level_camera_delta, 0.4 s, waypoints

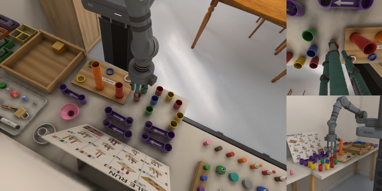R 49 708 415, 0 100 0, -95 0 -32, 49. Base. Camera 791, 9 87 49, 99 -11 0

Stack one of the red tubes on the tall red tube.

R500537499499500499500 B500500500
